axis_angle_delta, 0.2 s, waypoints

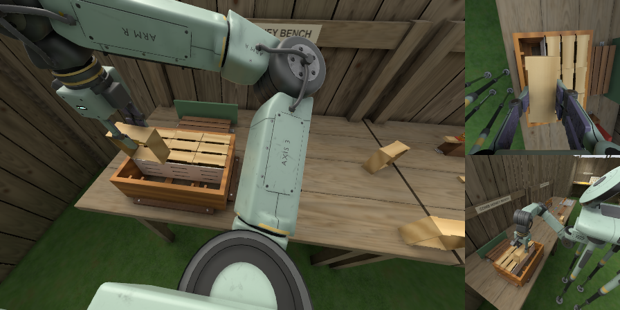R 488 291 263, 16 -1 -99, 98 -8 16, 39. Base. Head 8 49. Camera 233 11 519, 65 9 -75, 14 -99 0

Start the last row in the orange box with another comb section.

position: -0.2 3.9 -0.6; rotation: -0.12 -0.16 0.98 3.6; gripper: 3.6
